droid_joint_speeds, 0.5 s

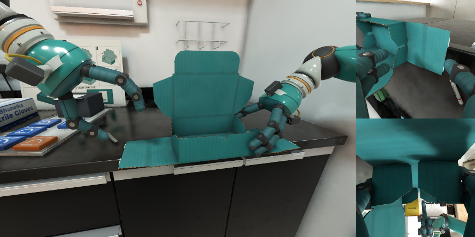R joints 57 58 -41 80 115 -75 -163, 509 -179 27, -7 73 -68, -100 -9 0, 107, tips 0 -62 146, 12 62 149, -12 62 147. L joints 57 57 -35 113 90 -69 -28, 458 90 89, 13 -63 -77, -5 77 -64, 78, tips 0 49 145, 12 -46 146, -12 -46 147. Torso joints 470. Base. Head -3 20. Camera 200 -5 181, 94 -5 -34, -6 -100 0

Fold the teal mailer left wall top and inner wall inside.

[0.00, 0.00, 0.00, 0.00, 0.00, 0.00, 0.00, 0.26, 0.000, 0.000, 0.000, 0.000, 0.000, 0.000, 0.000, 0.000, 0.000, -0.15, 0.03, 0.08, 0.02, 0.09, 0.10, -0.09, 0.50, 0.000, -0.015, 0.001, 0.000, 0.010, 0.000, 0.000, 0.011, 0.000, 0.000, 0.000, 0.000, 0.000, 0.00, 0.00]
